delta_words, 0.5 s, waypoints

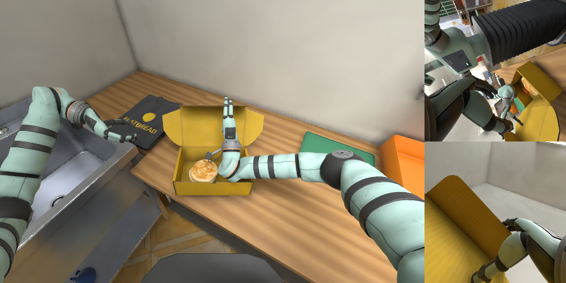R 51 390 480, 0 9 100, 1 -100 9, 81, tips 13 -11 103, 17 99 98, 4 81 105. L -251 367 369, 76 47 44, -50 0 87, 58, tips 13 -4 104, 18 -75 105, 4 -74 105. Base. Head 0 45. Camera 1432, 0 75 66, 100 0 0

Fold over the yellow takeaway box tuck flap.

R right 1 up 5 near 8 tipnear 5 close 24t500508502i501482508m500503500 L right 0 close 1t500500500i499500500m500500500 B500500500
